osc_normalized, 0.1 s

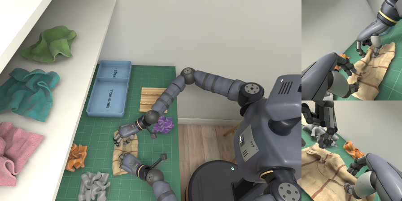R 690 -86 807, 39 21 -90, 84 33 44, 27, tips 15 26 124, 24 69 125, 7 69 126, -10 41 66, -21 39 59. L 640 32 840, 32 -26 -91, -76 51 -41, 23, tips 15 -28 124, 24 -66 125, 6 -66 125, -10 -40 66, -22 -39 60. Base. Camera 513 447 1840, 3 -63 -78, -100 -4 0

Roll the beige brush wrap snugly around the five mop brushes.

[-0.005, 0.000, -0.001, 0.000, 0.000, -0.007, 0.42, 0.000, 0.000, 0.000, 0.000, 0.000, 0.000, 0.000, 0.000, 0.000, 0.000, 0.000, 0.000, 0.000, 0.000, 0.000, 0.000, 0.000, 0.000, 0.000, 0.000, 0.000, 0.51, 0.000, 0.000, 0.000, 0.000, 0.000, 0.000, 0.000, 0.000, 0.000, 0.000, 0.000, 0.000, 0.000, 0.000, 0.000, 0.000, 0.000, 0.000]
